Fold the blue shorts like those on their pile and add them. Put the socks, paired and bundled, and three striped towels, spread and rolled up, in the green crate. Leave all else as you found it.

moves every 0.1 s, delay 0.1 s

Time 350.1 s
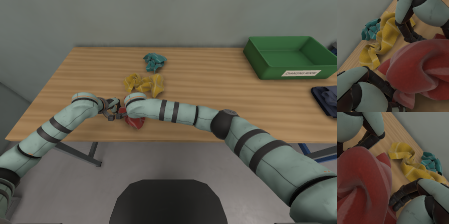C557 R466631338500600500486500599036t513515604i518564605m504564605e543587297 L437631338500600500476500403000t514469605i519458605m505458605e385595258 E500548

R500499499
R501501499
R501502499
hold
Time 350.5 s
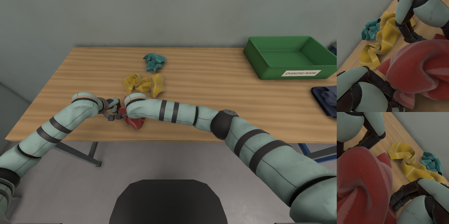C557 R466631338500600500486500599036t513515604i518563605m504564605e543587297 L437631338500600500476500403000t514469605i519458605m505458605e385595259 E500548

R501502499
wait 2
Rt500505500i500496500m500495500
hold
R501501499i500496500
Rt500504500i500496500m500496500
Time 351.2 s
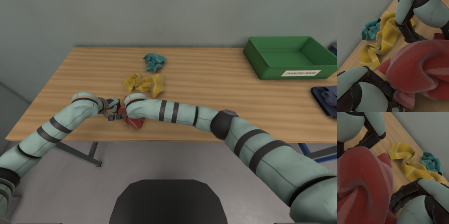C557 R466631338500600500486500599031t513517604i518561605m504560605e542587297 L437631338500600500476500403000t514469605i519458605m505458605e385595259 E500548

Rt500504500i500496500m500496500
Ri500496500m500496500
R501502499t500504500i500496500m500496500
Rt500504500i500496500m500496500
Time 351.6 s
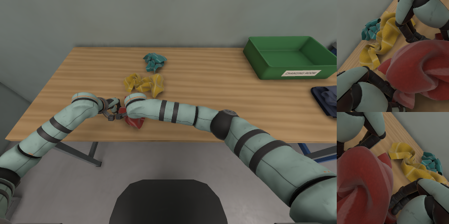C557 R466631338499600500486500599024t513520604i518557605m504555605e542587297 L437631338500600500476500403000t514469605i519458605m505458605e385595259 E500548

Rt500505500i500496500m500496500
R501501500t500505500i500496500m500496500
Rt500505500i500495500m500496500
Rt500505500i500495500m500496500
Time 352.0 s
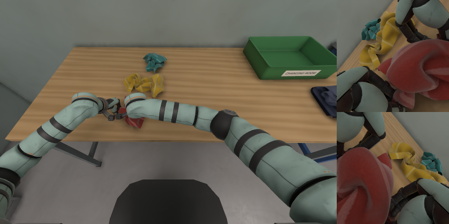C557 R466631338499600500486500599017t513523605i518553605m504551605e542587297 L437631338500600500476500403000t514469605i519458605m505458605e385595259 E500548

R501502499t500506500i500495500m500496500
Rt500506500i500495500m500496500
Rt500506500i500495500m500496500
Rt500507499i500494500m500496500
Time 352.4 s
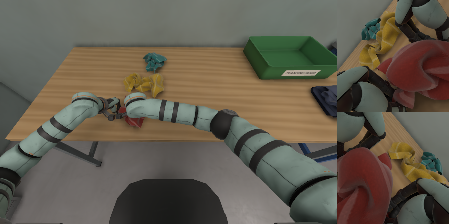C557 R466631338499600500486500599007t512527605i518548606m504546605e542587297 L437631338500600500476500403000t514469605i519458605m505458605e385595259 E500548

Rt500507499i500494499m500495500
R501502500t500507499i500494499m500495500
Rt500502500i500494499m500495500
Rm500495499
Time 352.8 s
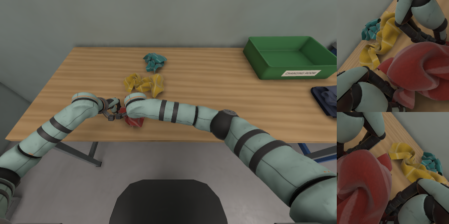C557 R466631338499600500486500599002t512529606i518544606m504543606e542587297 L437631338500600500476500403000t514469605i519458605m505458605e385595259 E500548

R501502499t501510497i499495498m500497498
Rt502522493i498490496m500494497
Rt503531487i498484492m501491495
Rt504533485i498482491m501490494
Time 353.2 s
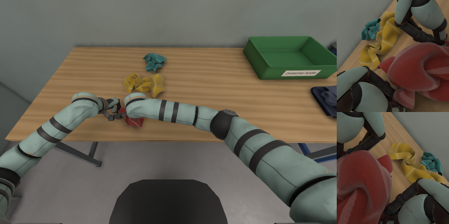C557 R466631338500600500486500599000t512530606i517541605m503541606e542587297 L437631338500600500476500403000t514469605i519458605m505458605e385595259 E500548

hold
Rm502490494
hold
hold
hold
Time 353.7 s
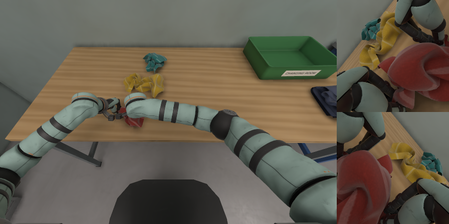C557 R466631338500600500486500599000t513531606i518542605m505541606e542587297 L437631338500600500476500403000t514469605i519458605m505458605e385595259 E500548

R501501499
hold
R501502499
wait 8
R502495499500499500500 L500495499500499500500
R502487499500497500500 L499488499500498500500
R503478500500496500500 L498479499500497500500
R505473499501496499500 L498472499500496500500
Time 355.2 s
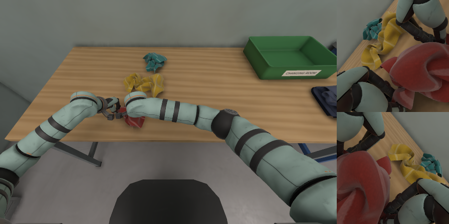C557 R466629338500600500484500599000t513531606i518542605m505541606e544586297 L437629338500600500478500402000t514469605i519458605m505458605e384594258 E500548

R507471498503498500500 L498470499502497500500
R508471498504500501500 L497471498504499500500
R508472498505500501500e508491506 L497472498505500499500
R509472499505500501500 L497472499505500499500
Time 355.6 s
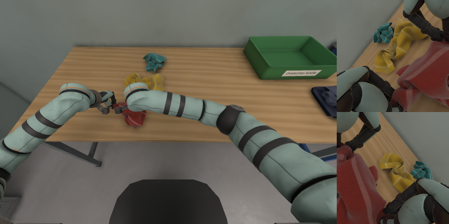C557 R469617338499600503481497598000t513531606i518542605m505541606e547584299 L436617338500600503482503402000t514469605i519458605m505458605e381589260 E500548

R511473499505501501500 L497472500505499499500
R512473499505501501500 L498473499505499499500
R511473499505500500500 L498473499505500499500
R511473499506500500500 L499473499505500499500
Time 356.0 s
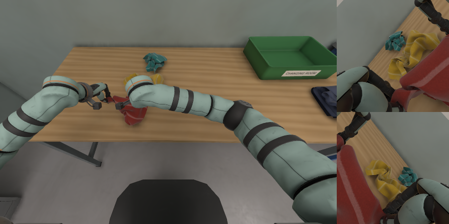C557 R473605338497599511482489598000t513531606i518542605m505541606e551581301 L434605338502599511483511402000t514469605i519458605m505458605e378584260 E500548

R511473499506501501500 L500473499506499499500
R511473499506501501500 L501472499507499499500
R510473500507501501500 L502472499507499500500e500496503
R510472500507501501500 L504472500507499499500
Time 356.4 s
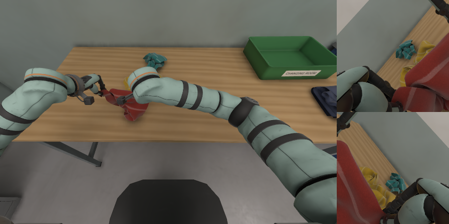C557 R477594338496598520482480596000t513531606i518542605m505541606e554579302 L434594338504598520484521403000t514469605i519458605m505458605e376580260 E500548

R511473499507501501500e506490505 L505473500507499499500
R511473500508501501500 L505473500508499499500
R511472500508501501500 L505472500508499499500
R511472500507501500500 L505472500507499499500
